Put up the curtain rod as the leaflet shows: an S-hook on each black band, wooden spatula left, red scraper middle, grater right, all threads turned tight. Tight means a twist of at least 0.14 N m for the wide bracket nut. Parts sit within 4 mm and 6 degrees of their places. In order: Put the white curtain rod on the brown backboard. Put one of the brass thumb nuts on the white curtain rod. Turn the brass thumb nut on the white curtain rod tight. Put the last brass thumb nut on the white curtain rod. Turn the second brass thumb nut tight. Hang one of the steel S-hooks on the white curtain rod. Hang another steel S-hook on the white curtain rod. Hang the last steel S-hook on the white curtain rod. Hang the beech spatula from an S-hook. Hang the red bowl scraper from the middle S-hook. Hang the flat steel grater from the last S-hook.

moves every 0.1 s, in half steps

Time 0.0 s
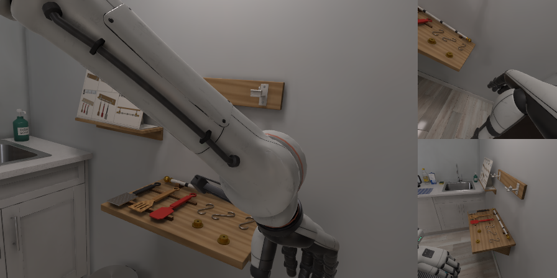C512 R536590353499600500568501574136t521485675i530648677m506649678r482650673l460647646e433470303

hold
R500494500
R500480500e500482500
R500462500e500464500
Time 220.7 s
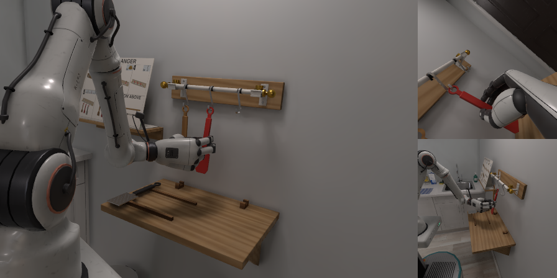C512 R500553488552498585585499448016t521548676i534586678m508586678r486561579l469560572e436471397

R517518523527500484500
R511516512516500491500
R503510503
R501506496
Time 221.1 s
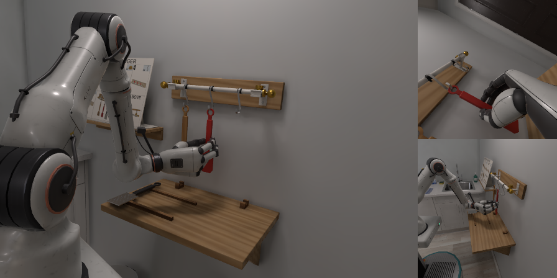C512 R502555492551483584586500448016t522548676i534586678m508586678r486561579l469560572e438480407

hold
hold
hold
R501498498500500500500
hold
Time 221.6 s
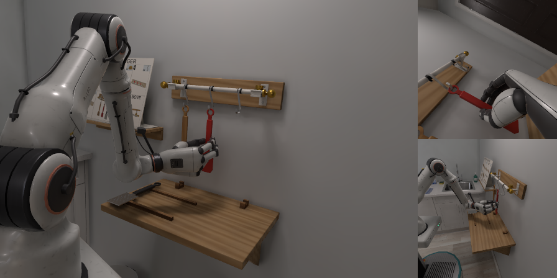C512 R502555493551483584586499448016t522548676i534586678m508586678r486561579l469560572e438480408

hold
hold
R501498498500500500500
R501498498
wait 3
Rt501511497i499494498m500495498
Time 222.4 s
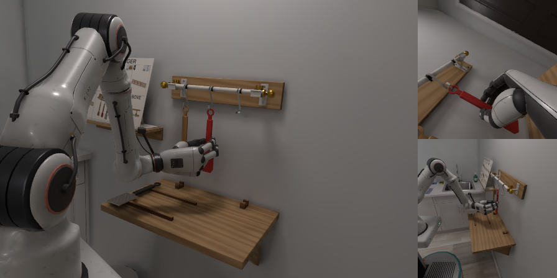C512 R503555493551483584586499448016t522548676i534586678m508586678r486561579l469560572e438480408

Rt501500500i500499500m500499500
Rt500499500i500501500m500501500
Rt500499500i500502500m500502500
Rt500499500i500502500m500503500
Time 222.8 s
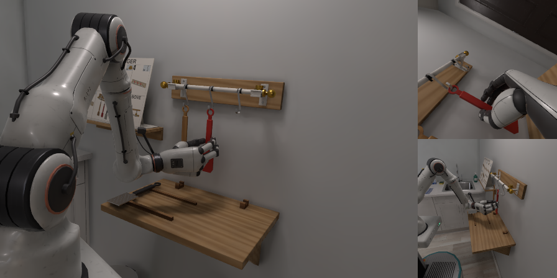C512 R503555493551483584586499448021t522546677i534588678m509588678r486561579l469560572e438480408

Rt500498500i500503500m500503500
Rt500492500i500507500m500507500r500500504l501498504
Rm500505500r500498505l500499505
Rr500497510l500498504
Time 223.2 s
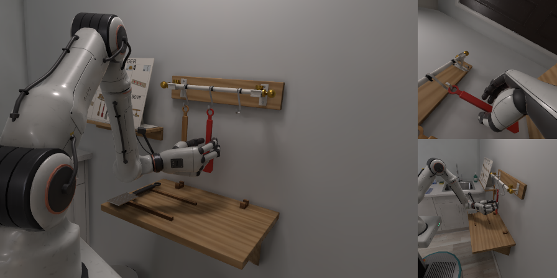C512 R503555493551483584586499448035t522539677i534595678m509595678r486559584l469558576e438480408

Rm500501500l501497505
Rr500500505l501497505
Rr500500503l501500502
R496500488499500502500r500500503l501500502
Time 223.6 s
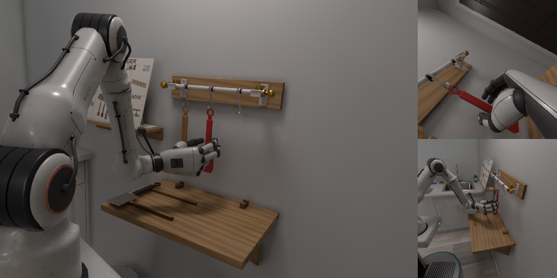C512 R503555493551483584586499448036t521538677i534595678m509595678r486558592l469556581e438480408

R488502473497500503500l501500503
R479498457494500504500r500499502
R472492446489500507500l500500502
R466484440484500509500
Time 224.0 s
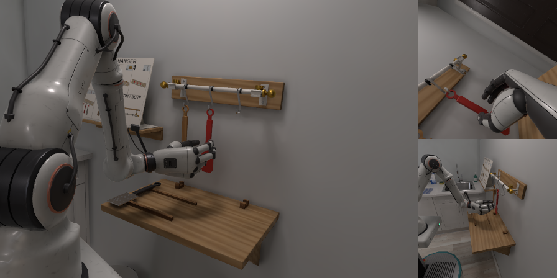C512 R498555483551491585586500448036t522538677i534595678m509595678r486557594l470555584e436475402

R461480434482500511500l500500501
R468484447484500509500
R484492473
R498498493
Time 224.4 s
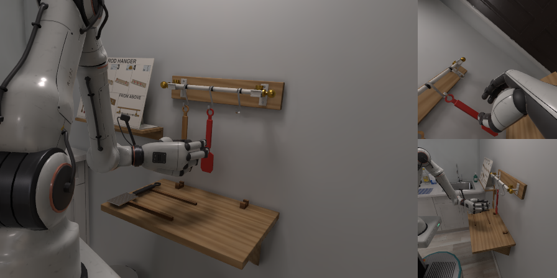C512 R492553474552502586586500448036t522538677i534595678m509595678r486557594l470555585e432465389

hold
hold
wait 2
R501496498
hold
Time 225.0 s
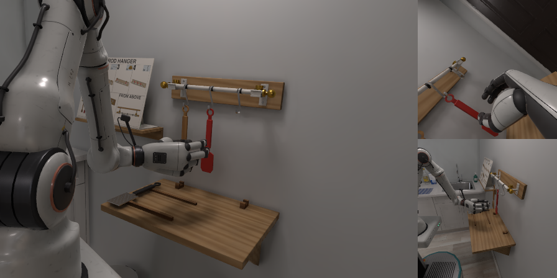C512 R492553475552501586586499448036t522538677i534595678m509595678r486557594l470555585e432466389

hold
hold
R486504493497500501500t500495500i499505500m500505500
R467512491492500504500t500494500
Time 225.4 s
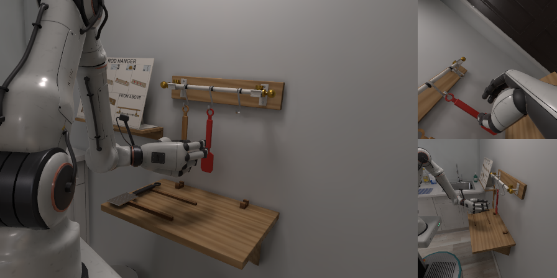C512 R490554474552503586586499448042t521535677i534598678m509598678r486557594l470555585e432465389

R450518498484498509500i500504500
R445522506474496514500
R445524513469496517500
R445524517469496517500
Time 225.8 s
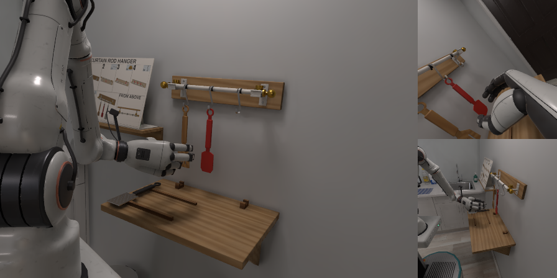C512 R478561476549524584586498450047t521532677i534601678m509600678r486557594l470555585e427463384

R446526522469494517500
R448526522469494517500
R448528522466494518500
R450530523466494518500
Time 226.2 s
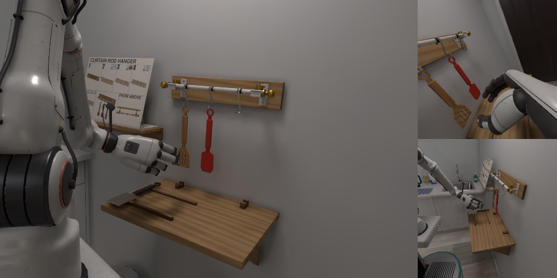C512 R466568480542549576588497453047t521532677i534601678m509600678r486557594l470555585e425462381

R453530526469494517500
R453532526469494517500
R453532526468494519500
R455534527468494519500
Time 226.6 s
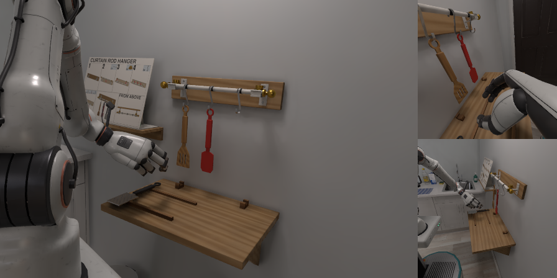C512 R455577485533571563590497456047t521532677i534601678m509600678r486557594l470555585e423463384

R457536527469494517500
R459538528469496517500
R461542527468496519500
R466544526468494519500
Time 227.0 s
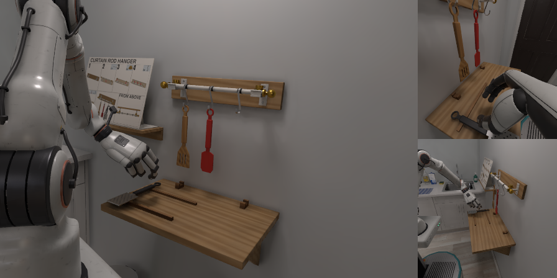C512 R445587490522587544591498459047t521532677i534601678m509600678r486557594l470555585e421468392

R470548526469494517500
R474550525471494516500
R483546519479496512500
R494538511487498508500
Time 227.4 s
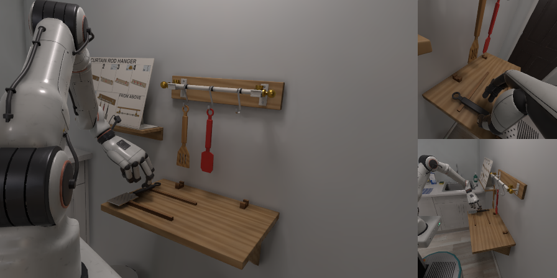C512 R440597494513595527592499461047t521532677i534601678m509600678r486557594l470555585e419477403

R499522502
hold
hold
R501496498
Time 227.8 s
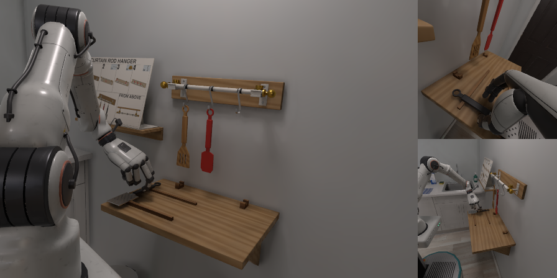C512 R440600494511596525592499462047t521532677i534601678m509600678r486557594l470555585e419479405

R501500498t500505500i500496500m500497500
R502508494t500510500i500491500m500491500
R501518490500498500500t500513500i500487500m500487500
R501524490t500512500i500487500m500487500
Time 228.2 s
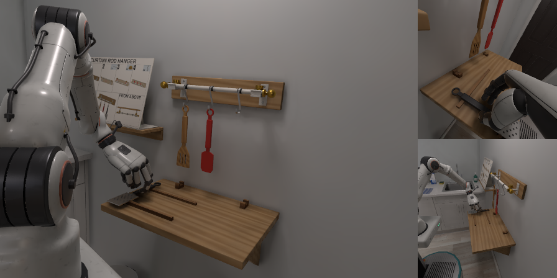C512 R440603494511596525593500463024t522544677i534589679m509589678r486557594l470555585e419479405

R502526494t500504499i499497499m500498499r500500499
R501522498t501514496i499492498m500493497r500501496l501500497
R501516498t500504499i500496499m500497499r500500499l501500500
Rt500506499i500494499m500496500r500500499l500500499
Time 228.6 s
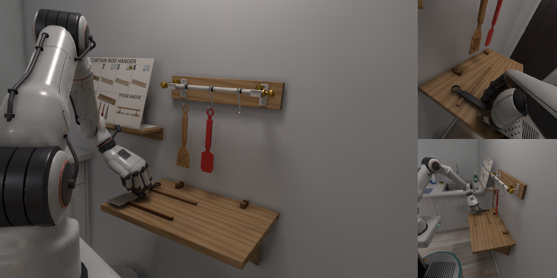C512 R440606493511596526593499462018t522546677i534586678m509585677r486557592l470555583e419480406

Rt500507498i499493498r499501498l500501498
Rt500509498m500497499
Rt500510497r500501497l500501497
Rt500511497m500496498r500500497
Rt500512496i498493498l501500498
R501508498t500513496i498492498m500495498r500501498l501500498
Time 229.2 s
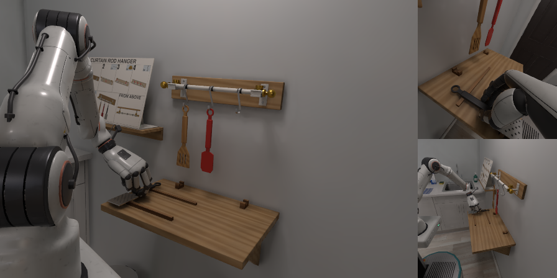C512 R440607493511596526593499462017t522546676i534586678m509584677r486558588l470557579e419480407

hold
R501504496t500515496i499491498r500501498
R503488492
R509468486502500501500t500517495i498490497m499494497l500500499
R524436472508500496500t501518495m499492496r500501499
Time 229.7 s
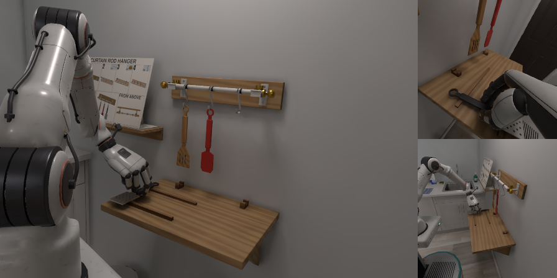C512 R441604492511596526593500462015t521548676i534584678m509585678r486559586l470557578e420478404

R538416458511500493500m499490496r499501497l500501498
R549414451513500492500t501516495i500496499m499487495r499501496l501501497
R556420449514500490500t501517494m499487494
R561426447514502490500t501518494i499494498m500486493r500501497l500501498
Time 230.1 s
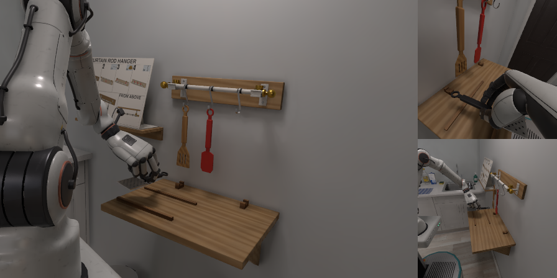C512 R451586484516592536593498463012t522550676i533581677m508586678r486560582l469558575e425465388

R561428445514502490500t501519494m500485493
R563430446515502488500t500519494i499493498l500501499
R565430446513502487500t499518494i499494498r500501499
R567432447512502489500t499517495m499486494l501500499
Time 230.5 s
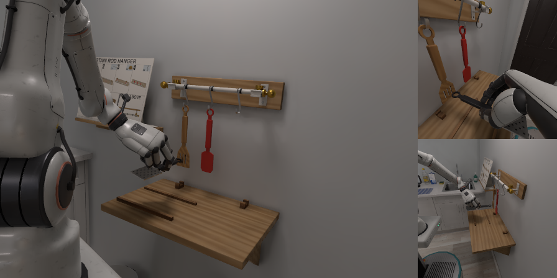C512 R465571473522586546593496463011t523550676i533580677m509585678r486560580l469559573e430457369

R569434448514502490500t499515495i499496498m499488494
R571434448515504488500t499514496i499496499
R570434450513504487500t498513496i500497499m500488495
R574434450513502487500
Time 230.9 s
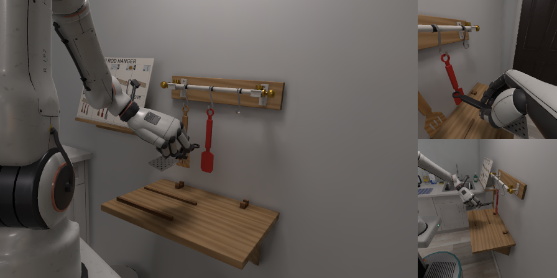C512 R480556463528579555592494462012t523549676i533580677m509585678r486561580l469559572e434454351

R576436450514502490500t498513496i500498499
R576438452514502490500t498512497m499489495
R576436456515502488500t498511497i500499500
R579436462515504488500
